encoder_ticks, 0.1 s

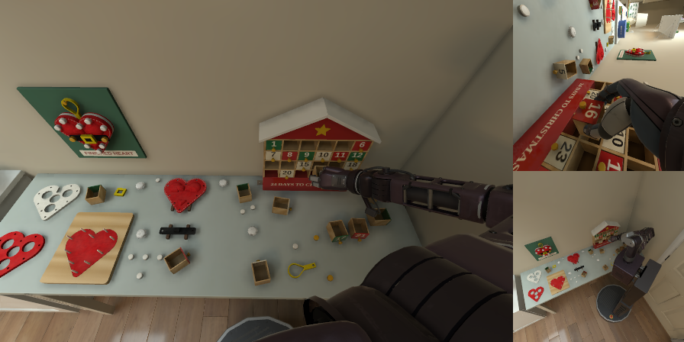R joints -34 77 -6 100 -6 6 12, 407 -406 945, 63 -31 -71, 45 89 0, 41, tips 13 12 104, 20 66 105, 5 66 105, -9 36 47, -18 35 43. Torso joints 807. Base. Head -26 52. Camera 119 -37 1521, 56 -27 -79, -44 -90 0
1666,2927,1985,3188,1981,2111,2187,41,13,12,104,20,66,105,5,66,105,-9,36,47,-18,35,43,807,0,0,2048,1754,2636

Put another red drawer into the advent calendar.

1700,2930,1954,3176,1980,2117,2192,26,14,31,101,19,55,103,5,56,102,-9,36,47,-18,35,43,807,0,0,2048,1755,2635
